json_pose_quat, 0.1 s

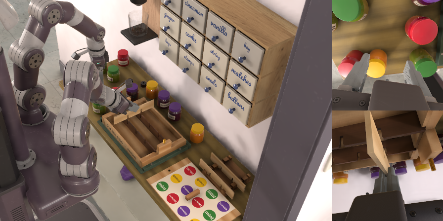R 413 24 101, 71 0 -70, 1 100 0, 4. L 387 261 109, 0 0 -100, -35 -94 0, 65. Base. Camera -298 -1073 1357, 45 56 -70, 81 -59 4
{"right": {"position": [0.413, 0.024, 0.101], "rotation": [0.387, 0.002, 0.922, -0.001], "gripper": 0.004}, "left": {"position": [0.387, 0.261, 0.109], "rotation": [0.002, -0.984, 0.176, -0.001], "gripper": 0.065}, "base": [0.000, 0.000, 0.000]}

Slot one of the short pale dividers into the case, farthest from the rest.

{"right": {"position": [0.413, 0.025, 0.100], "rotation": [0.374, 0.003, 0.927, -0.001], "gripper": 0.000}}
